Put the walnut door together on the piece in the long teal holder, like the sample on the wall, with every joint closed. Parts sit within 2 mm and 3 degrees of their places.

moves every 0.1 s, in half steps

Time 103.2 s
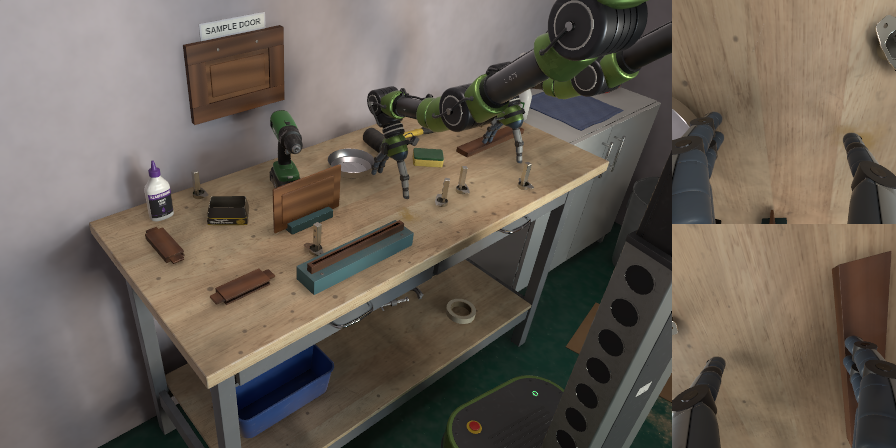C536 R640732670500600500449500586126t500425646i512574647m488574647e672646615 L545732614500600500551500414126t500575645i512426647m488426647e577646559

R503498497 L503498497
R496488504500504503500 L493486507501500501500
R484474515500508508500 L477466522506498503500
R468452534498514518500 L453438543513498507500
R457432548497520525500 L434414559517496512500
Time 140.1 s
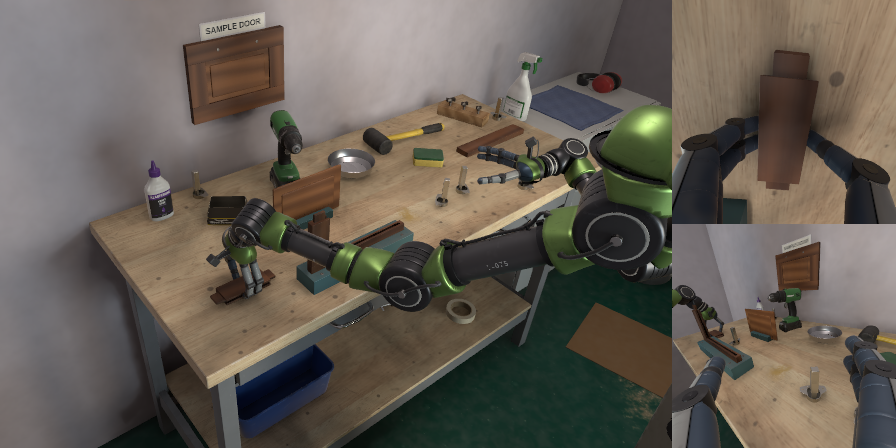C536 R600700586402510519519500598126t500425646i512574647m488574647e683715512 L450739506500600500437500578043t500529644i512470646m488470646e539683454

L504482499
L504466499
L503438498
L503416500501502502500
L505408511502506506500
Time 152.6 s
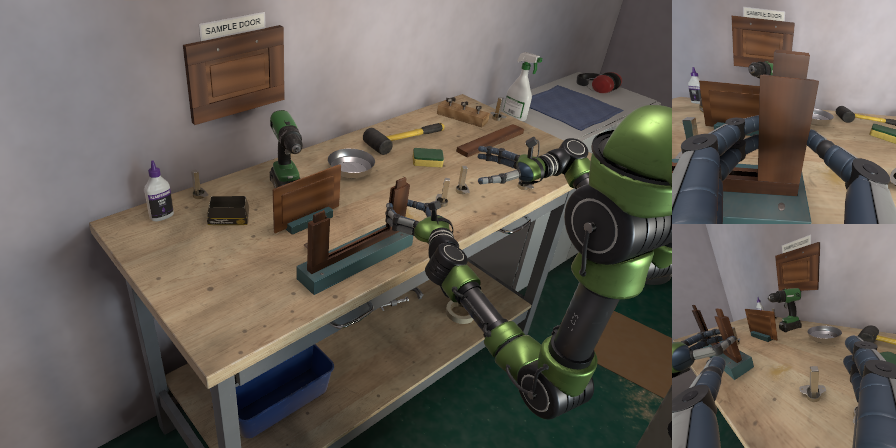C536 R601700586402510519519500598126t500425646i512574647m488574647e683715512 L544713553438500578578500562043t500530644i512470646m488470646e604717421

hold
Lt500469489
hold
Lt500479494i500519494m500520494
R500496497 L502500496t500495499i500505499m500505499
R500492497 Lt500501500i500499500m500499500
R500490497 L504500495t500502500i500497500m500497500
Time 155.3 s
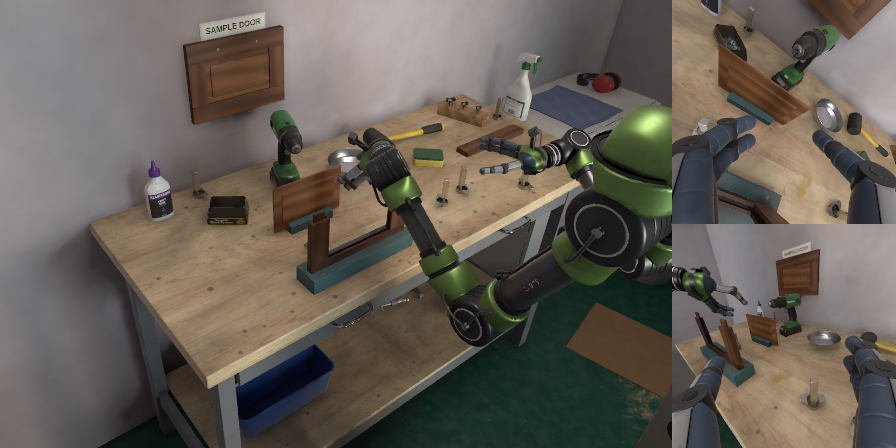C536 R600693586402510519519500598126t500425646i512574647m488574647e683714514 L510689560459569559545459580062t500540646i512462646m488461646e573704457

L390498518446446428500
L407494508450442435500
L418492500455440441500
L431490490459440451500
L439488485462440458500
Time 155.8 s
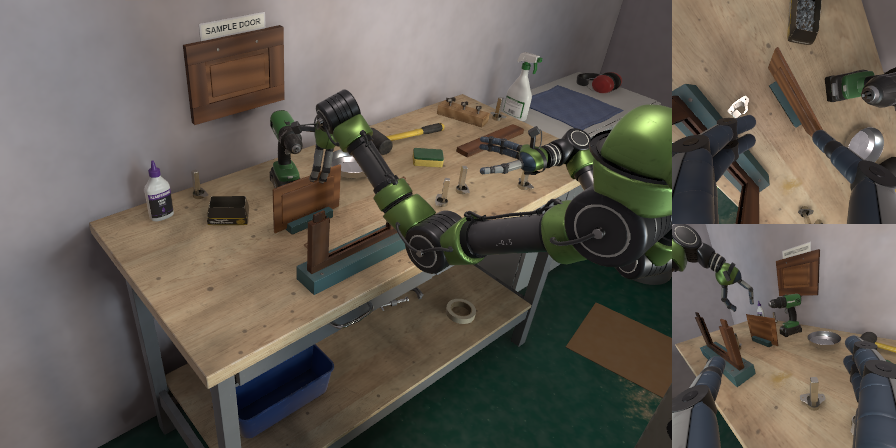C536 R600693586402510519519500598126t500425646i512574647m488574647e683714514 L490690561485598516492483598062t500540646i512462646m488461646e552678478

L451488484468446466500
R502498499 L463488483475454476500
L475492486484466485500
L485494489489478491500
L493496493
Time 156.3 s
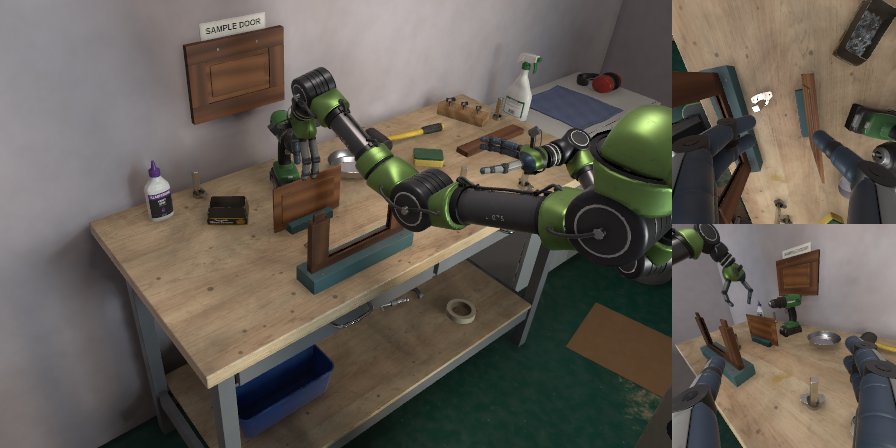C536 R600693586402510519519500598126t500425646i512574647m488574647e683714514 L482688558501600496461504592062t500540646i512462646m488461646e544660484

hold
hold
hold
B501499501
B503493504
B507482509
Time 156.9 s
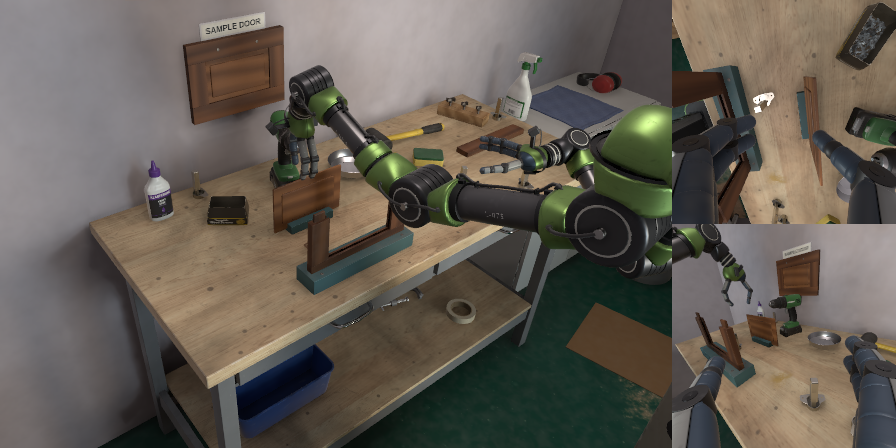C536 R600692586402510519519499598126t500425646i512574647m488574647e683714515 L481688557503600495458506591062t500540646i512462646m488461646e544659485

B512470516
B517460521
B521452526
B524445529
B527441532
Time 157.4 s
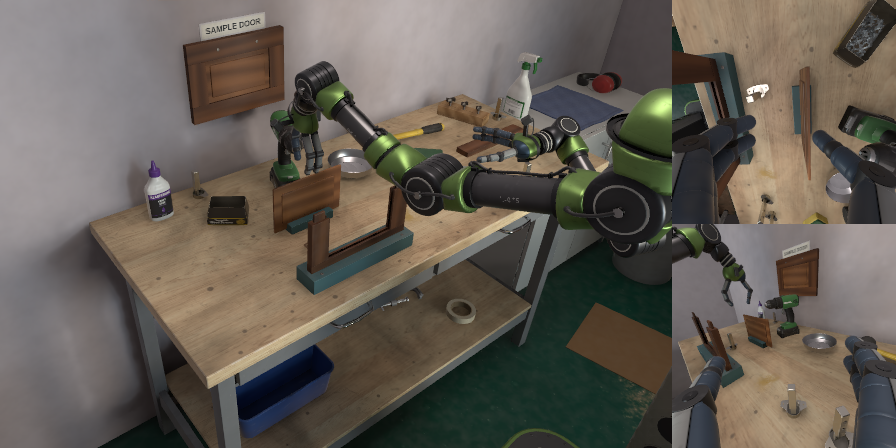C536 R600693602401510511511500599126t500425646i512574647m488574647e687714537 L483688564503600495451506587062t500540646i512462646m488461646e552658497

B528439533
B527439533
B526441532
B524446530
B521452526
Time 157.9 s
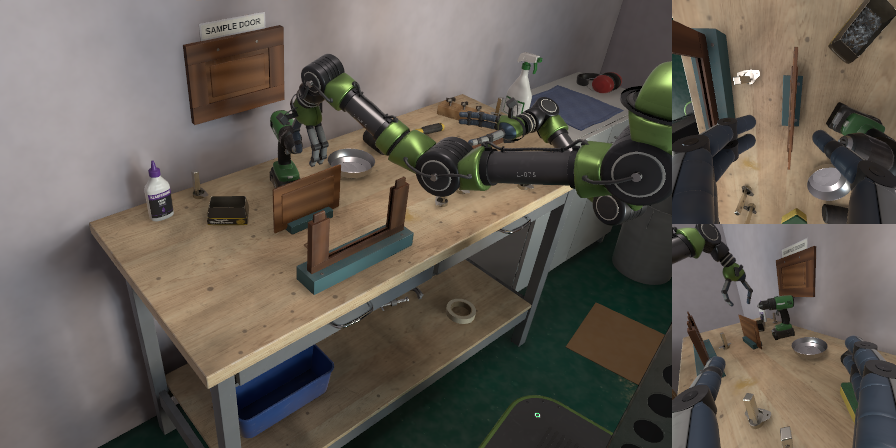C536 R596693625401510499499500600126t500425646i512574647m488574647e690714570 L485688574503600495441506581062t500540646i512462646m488461646e560659514

B517461521
B513471516
L501498491 B508482510
hold
hold
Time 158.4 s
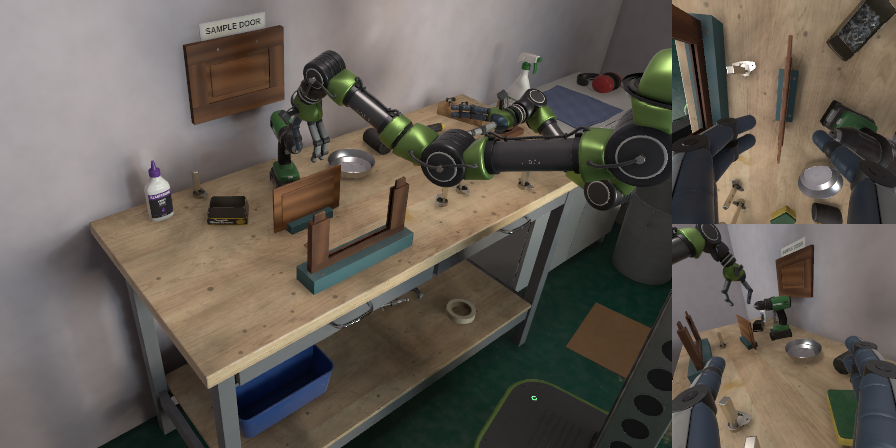C536 R593693635401510494494500600126t500425646i512574647m488574647e690714585 L485688578504600495438506578062t500540646i512462646m488461646e563659522

hold
hold
hold
L503502503t500499500i500501500m500501500
L503518501t500495500i500505500m500505500
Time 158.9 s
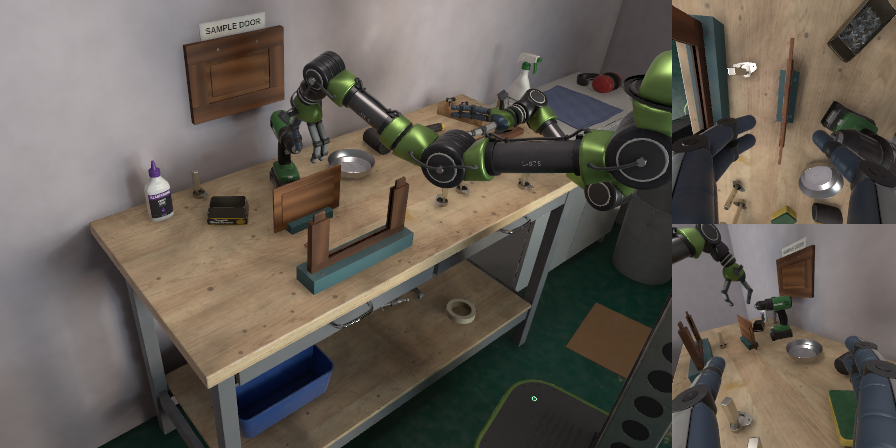C536 R593693634401510494494500600126t500425646i512574647m488574647e690714585 L485688577504600495438506578062t500540646i512462646m488461646e563659522

L501536497
L500544496500498500500t500495500i500505500m500505500
L500536496t500499500i500500501m500501500
L501520497t500491498i500506499m500507499
Lt500497500i500503500m500503500
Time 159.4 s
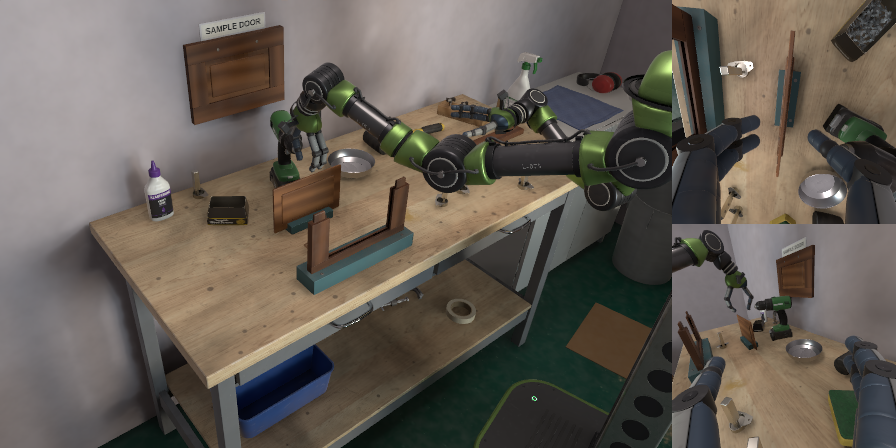C536 R593692634401510494494500600126t500425646i512574647m488574647e690714585 L485695577504600495437506577050t500534645i512467647m488467646e564661521

Lt500492498i500507499m500506499
Lt500502501i500500501m500499501
hold
hold
Li500499500
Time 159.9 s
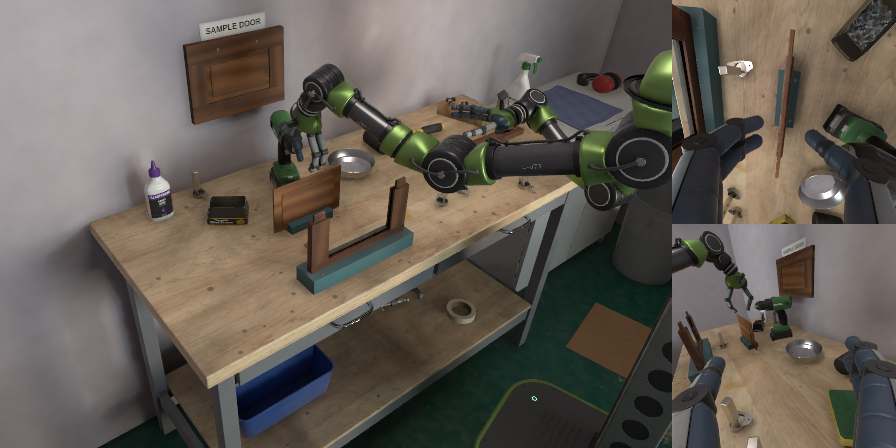C536 R593693634401510494494500600126t500425646i512574647m488574647e690714585 L485696577504600495437506577046t500532646i512469647m488469647e564662521

hold
L503498497
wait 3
L502518495500502500500t500496500i500504500m500505500
L503538492t500495500i500505500m500506500
L503562492t500495500i500505500m500506500
L504572494t500495500i500505500m500506500
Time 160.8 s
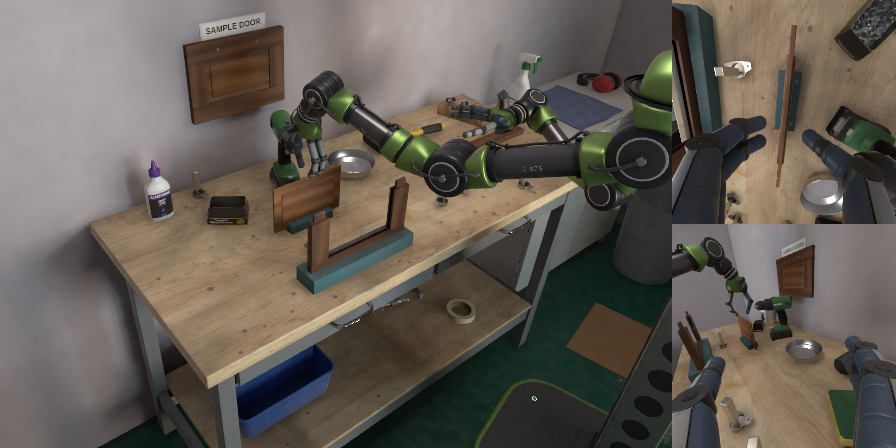C536 R593693634401510494494500600126t500425646i512574647m488574647e690714585 L485701576504600495438506578037t500528646i512473647m488474647e565664520

L503572497t500495500i500505500m500506500
L503568497t500495500i500505500m500506500
L503552497t500495500i500505500m500506500
L503538497t500495500i500505500m500506500
L504520499t500495500i500505500m500506500
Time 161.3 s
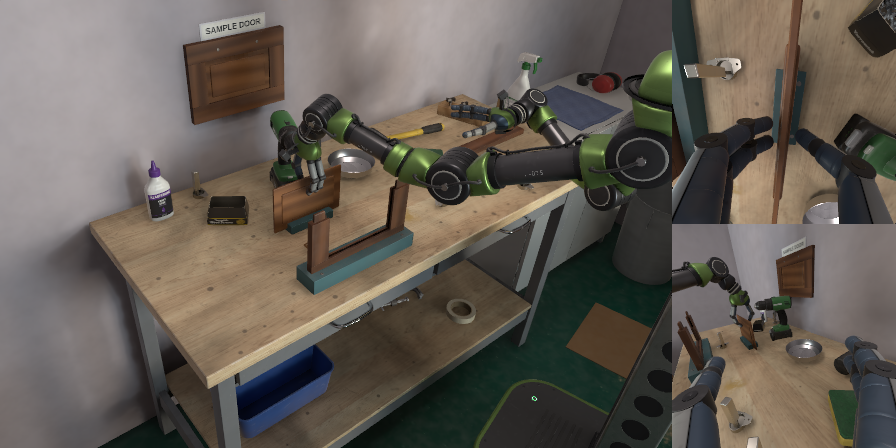C536 R593693634401510494494500600126t500425646i512574647m488574647e690714585 L485714576504600495438506578022t500520646i512480647m488483647e567668519

Lt500495500i500505500m500506500
L502500499t500495500i500505500m500506500
Lt500495500i500505500m500506500
Lt500495500i500505500m500506500
Lt500500499i500505500m500501499
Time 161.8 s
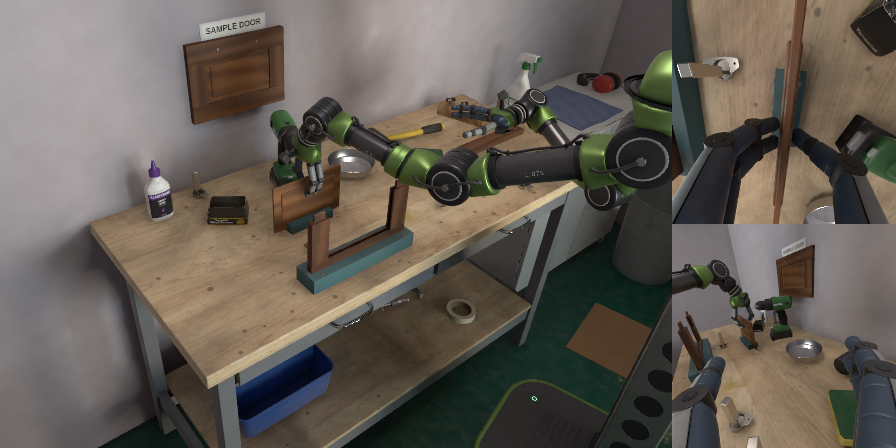C536 R593692634401510494494500600126t500425646i512574647m488574647e690714585 L485715576504600495438506578010t500515646i512487647m488489648e567668519

Li500505500
Lt500492497i500505498m500508497
Lt500478491i500513494m500518493
Lt500468482i500521488m500526487
Lt500466479i500525486m500528484
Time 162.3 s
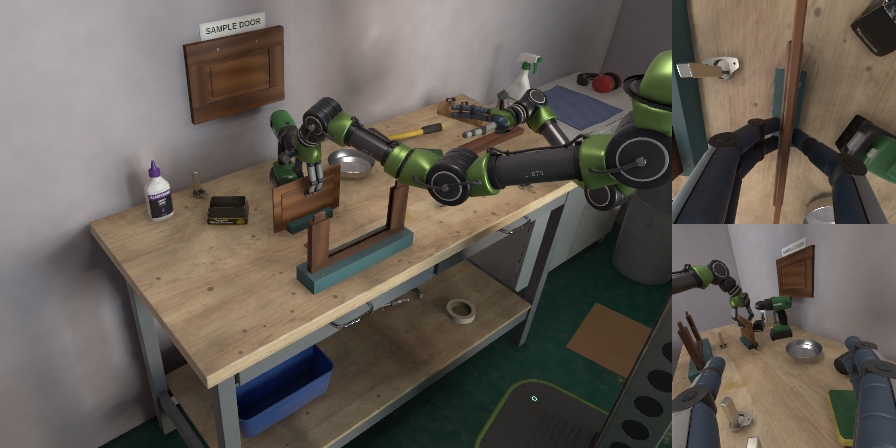C536 R593693634401510494494500600126t500425646i512574647m488574647e690714585 L485716576504600495438506578006t500513645i512490647m488490647e567668519

Lt500468480m500529484
L503492497
L504486499
L502472499
L502456499
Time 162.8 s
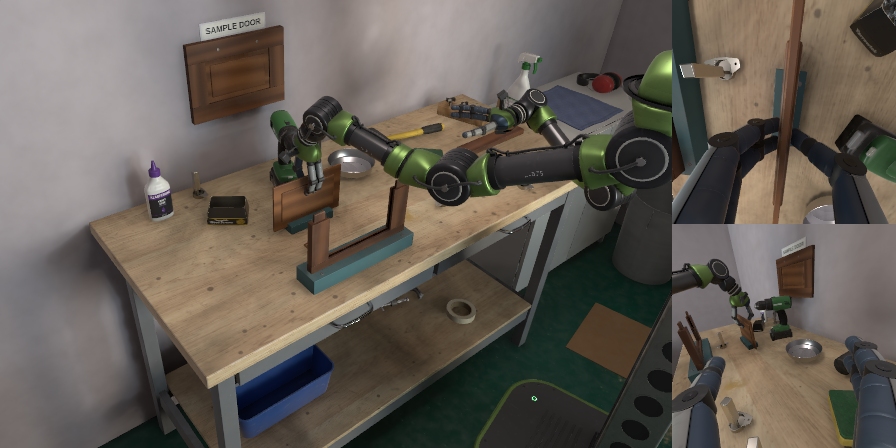C536 R593693634401510494494500600126t500425646i512574647m488574647e690714585 L485714576504600495438506578005t500512645i512490646m488490647e567668519

L501434497
L503412497
L503392497
L503376497
L504392499
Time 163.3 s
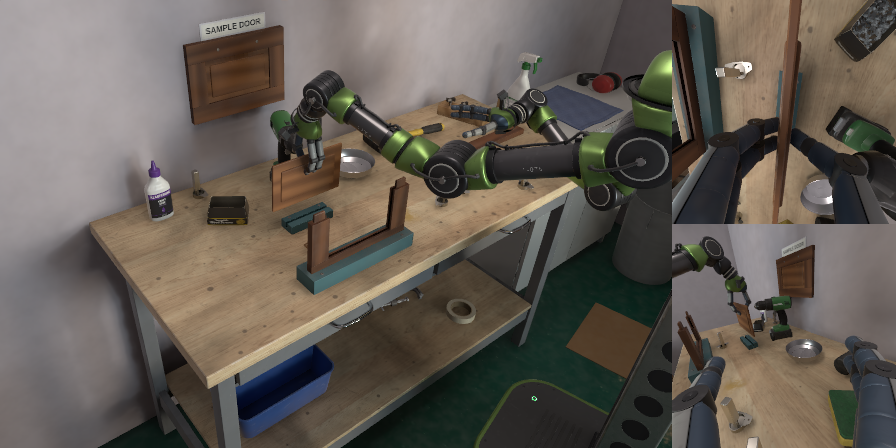C536 R593693634401510494494500600126t500425646i512574647m488574647e690714585 L485696576504600495438506578005t500512645i512490646m488490647e565663521

L504432499
L504470499
hold
hold
hold
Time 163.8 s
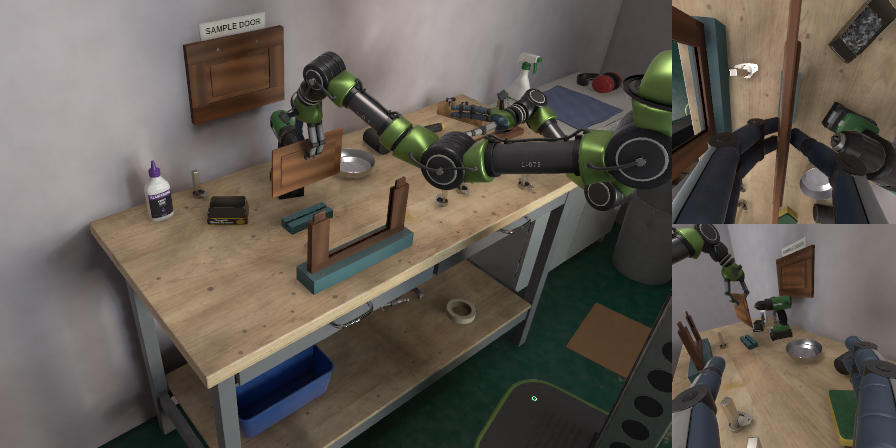C536 R593693634401510494494500600126t500425646i512574647m488574647e690714585 L485688576504600495438506578005t500512645i512490646m488490647e563660521

R503494497 L501494497
R503486497e499486503 L503484497e498480501
R504472499e499472503 L503470497e498466501
R502454499e497456503 L504452499t500469481i500526485e498450501
R502442499e496448506 L504440499e496440501
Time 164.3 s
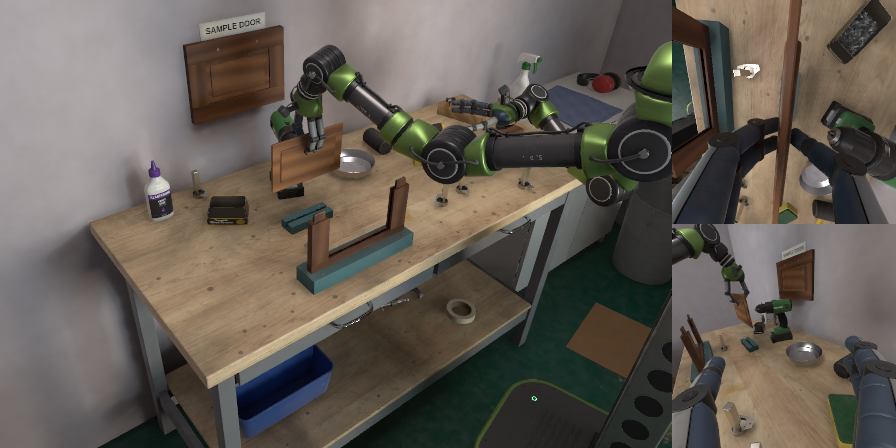C536 R593687634401510494494500600126t500425646i512574647m488574647e690710585 L485683576504600495438506578005t500512645i512490646m488490647e563656521

R501434497e496444506 L504434499e496436501
R501436497e496444506 L504434499e496434501
R503440497e497444503 L501438497e496438501
R502444499e497446503 L501442497e496438501
R502446499e497446503 L501444497e498440501
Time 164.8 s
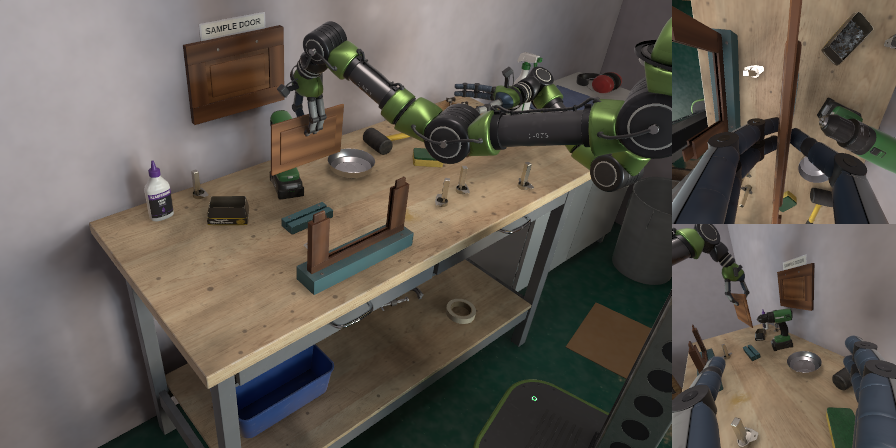C536 R593676634401510494494500600126t500425646i512574647m488574647e690699585 L485671576504600495438506578005t500512645i512490646m488490647e563644522

R502448499e497446503 L504446499e498442501
R504446499e497446503 L504444499e498442501
R504446499e497446503 L504444499e498442501
R504446499e497446503 L504442499e498440501
R501448497e497446503 L503444497e498440501
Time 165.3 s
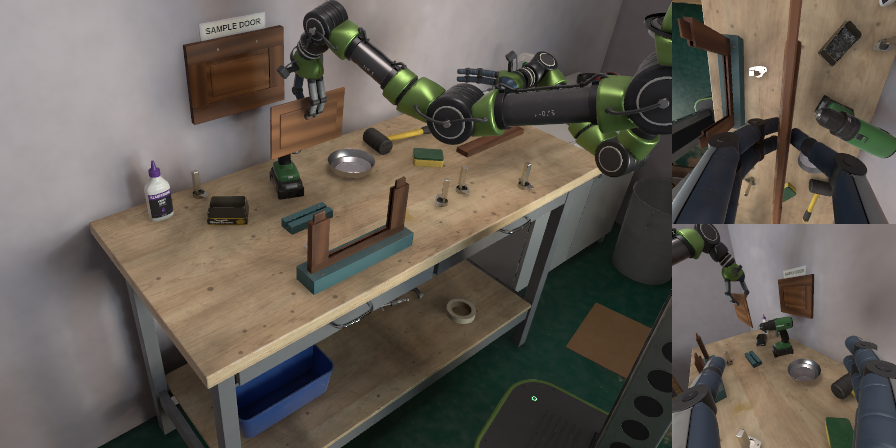C536 R593663634401510494494500600126t500425646i512574647m488574647e690688585 L485659576504600495438506578005t500512645i512490646m488490647e563633522

R501452497e498446501 L503450497e498442501
R501462497e500450500 L503460497e500450500
R504476499e500466500
hold
hold
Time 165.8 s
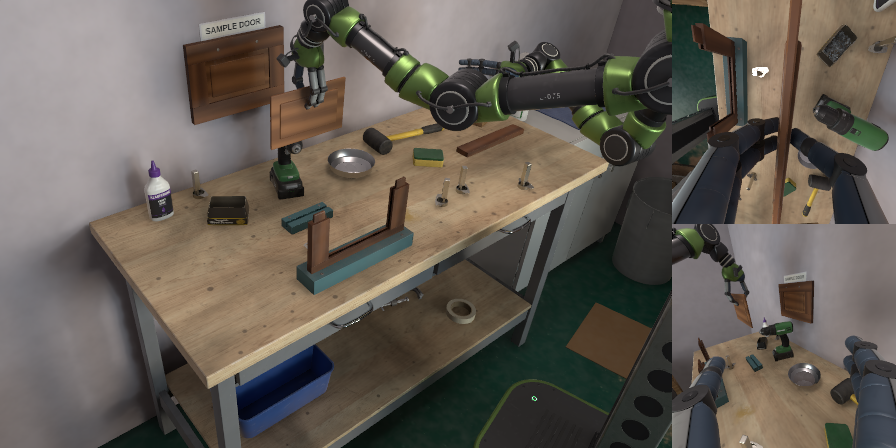C536 R593658634401510494494500600126t500425646i512574647m488574647e691679585 L485653576504600495438506578005t500512645i512490646m488490647e563625521

hold
L502494499t500470482i500526484
hold
hold
R486506475497500503500t500506500i500494500m500494500 L510498487
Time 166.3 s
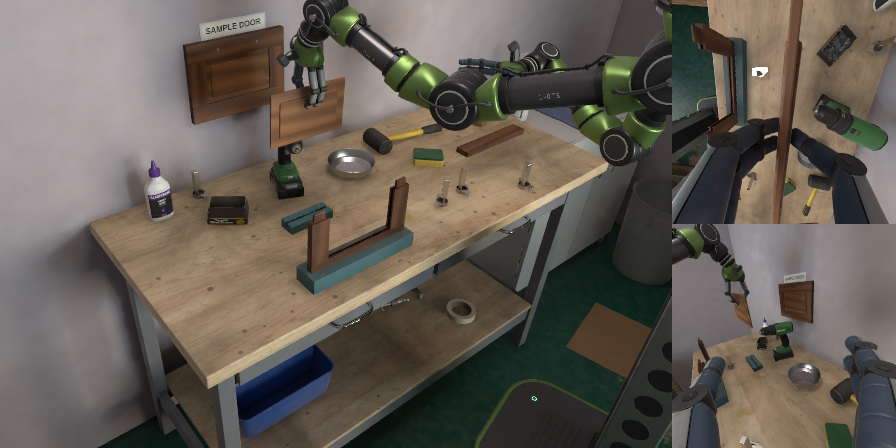C536 R593658634401510494494500600126t500425646i512574647m488574647e691679585 L485653576504600495438506578005t500512645i512490646m488490647e563625521

R469516448492500507500t500509501i500496501m500496501 L517500478501500497500
R447530414487502510500t500515504i500489503m500489503 L528506463
R433538391484504513500t500503499i500496499m500496499 L535506452500500496500
R429546373483506511500t500501499i500498499m500498499 L540510443
R428548367485506510500t500498498i500500498m500500498 L544508442
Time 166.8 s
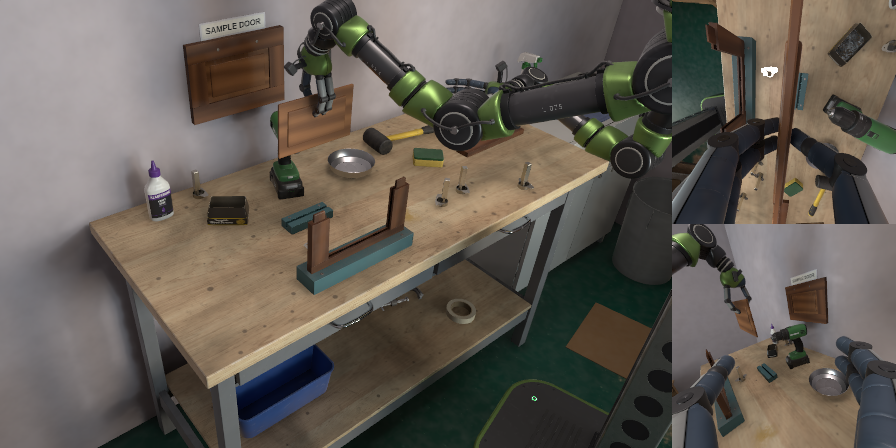C536 R582664617400503495496508600112t500436647i512564647m488564647e694681574 L490655569505600495438507578005t500512645i512490646m488490647e566634517

R433550363486508508500t500503500i500498500m500498500 L546508441
R438550363490508506500t500518502i500486502m500486502 L547506440502502499500
R445552360493510505500t500503500i500497500m500497500 L551508439
R449550359497510503500t500511501i500490501m500490501 L553508438
R454550355500510500500t500490498i500506498m500506498 L555508438500500500500
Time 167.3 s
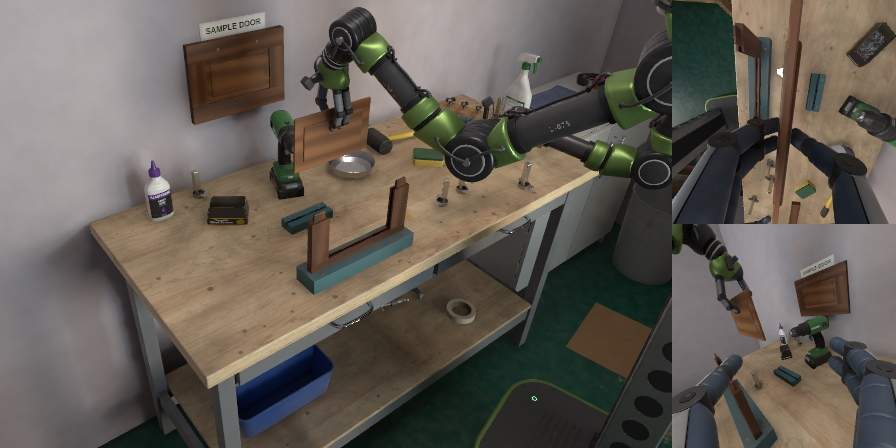C536 R567676585400499503503515599093t500446647i512556648m488556648e701682565 L501657555505600497438506579005t500512645i512490646m488490647e572647510

R457550353504510499500 L554508436501500502500
R463550351507512497500 L558508434501500504500
R467548350510512498500 L560508433501498504500
R470548348512512497500 L560508435500498504500
R474544351514512499500i500501500m500501500 L559510438500498504500
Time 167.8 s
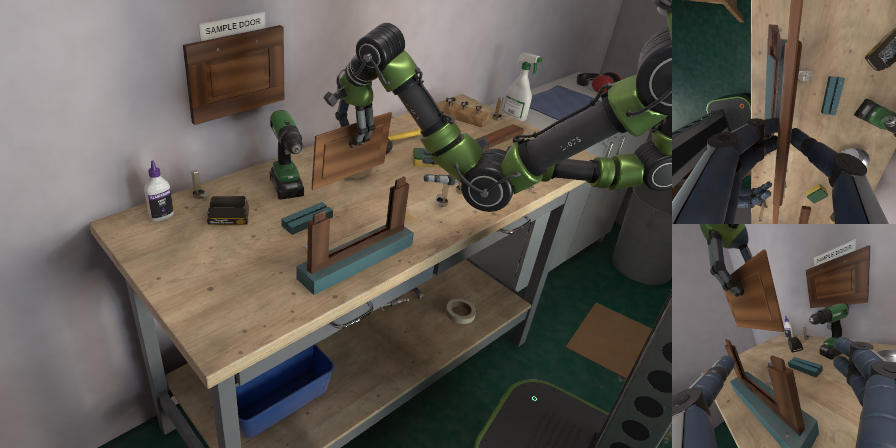C536 R558686554401500512512509599109t500436646i512562646m488562646e703682564 L512660541502600498437503578005t500512645i512490646m488490647e581659502

R477538365516512498500 L549516450
R481530385514510497500 L537522462501500502500
R485520413512508497500 L524522478
R490514442 L513518490
R494506468 L507510497
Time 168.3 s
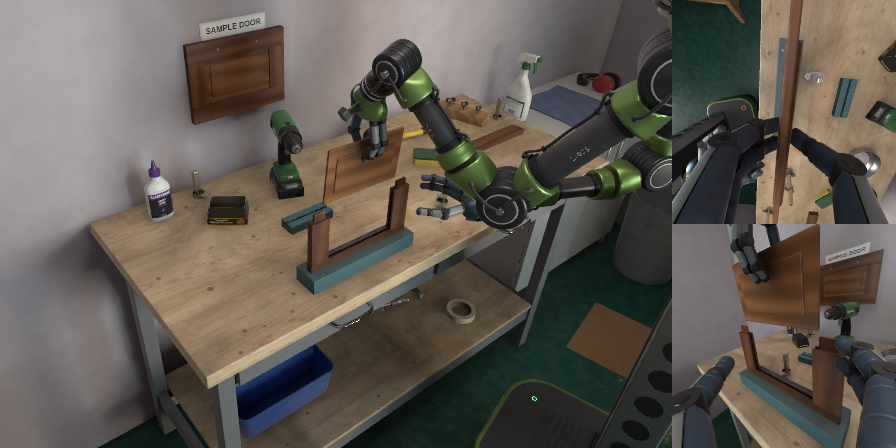C536 R554692534402500519519500598110t500436646i512563646m488563646e696682562 L518664535501600498437502578005t500512645i512490646m488490647e588666497

R499502487502500499500
hold
hold
hold
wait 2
L503496503
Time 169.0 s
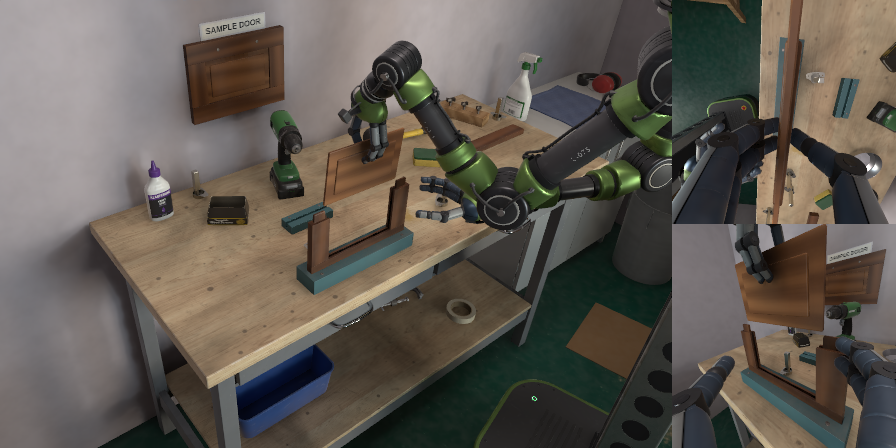C536 R554692533402500519519500598110t500436646i512563646m488563646e695682562 L518665535501600498437502578005t500512645i512490646m488490647e588666496

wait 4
L504496500
hold
Lt500470483i500527484
hold
hold
L503498501497500497500
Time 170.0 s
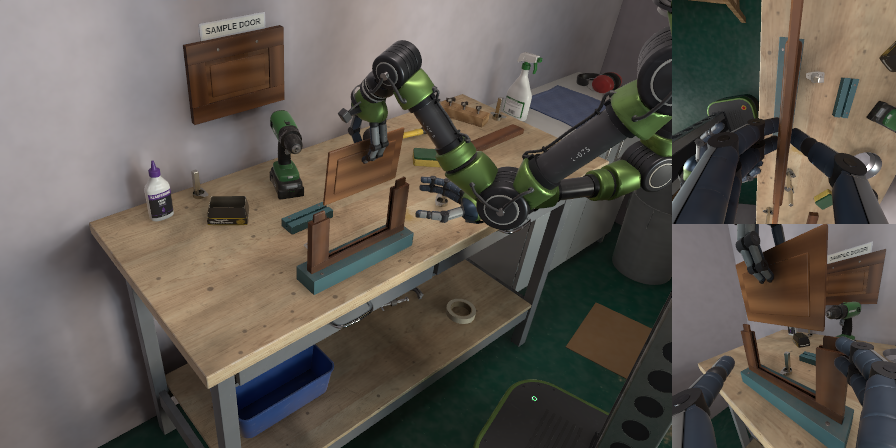C536 R554692533402500519519500598110t500436646i512563646m488563646e695682562 L518665535501600498437502578005t500512645i512490646m488490647e588666497

L502498499495502493500
L501500502494502491500
L501504502497502493500
L503510501
L502516499
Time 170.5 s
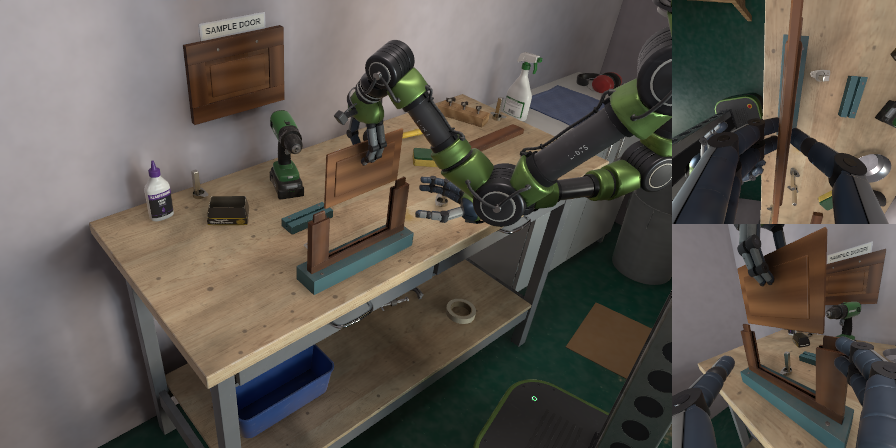C536 R554692533402500519519500598110t500436646i512563646m488563646e695682562 L518667535506600495439507579005t500512645i512490646m488490647e587665497

L504520499
L504520499
L504516500
L503510501
L503504501
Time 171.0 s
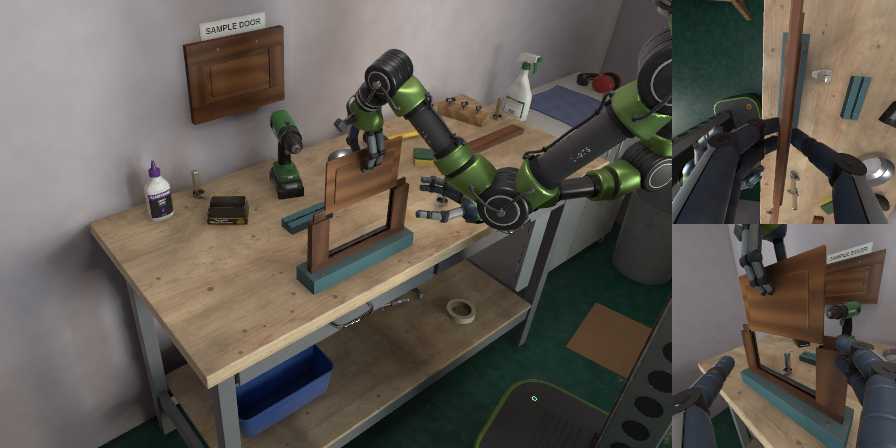C536 R554692533402500519519500598110t500436646i512563646m488563646e695682562 L518671535506600495439507579005t500512645i512490646m488490647e589666496

hold
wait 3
L504498500
L504502500
L504504500
L504506500
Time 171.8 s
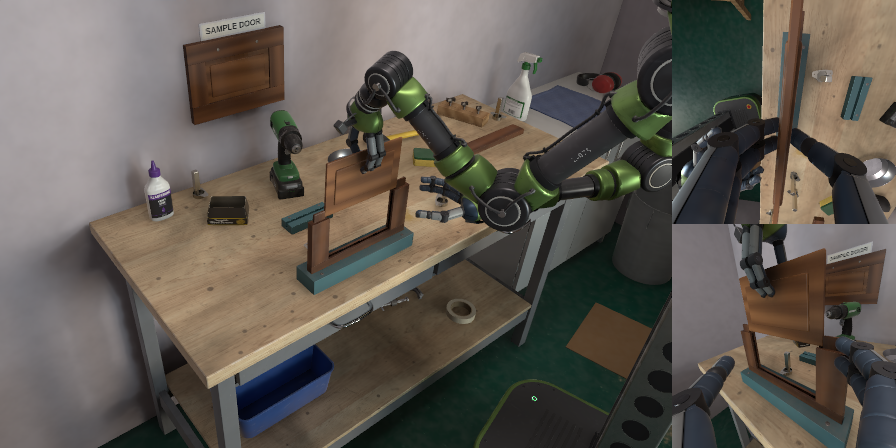C536 R554692533402500519519500598110t500436646i512563646m488563646e695682562 L518672535506600495439507579005t500512645i512490646m488490647e589666496

L504508500
L504508500
hold
hold
L503498501
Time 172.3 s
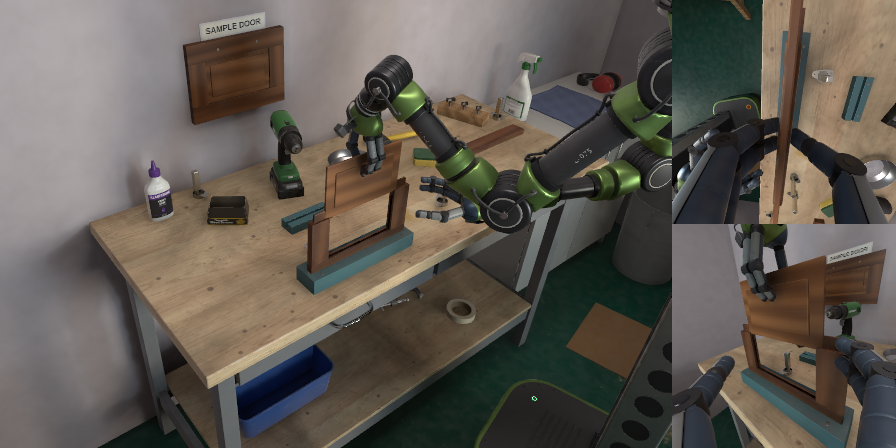C536 R554692533402500519519500598110t500436646i512563646m488563646e695682562 L518674535506600495438507579005t500512645i512490646m488490647e590667496

hold
hold
Lt500471484i500528483
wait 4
L504514500
L504532500
L504558500
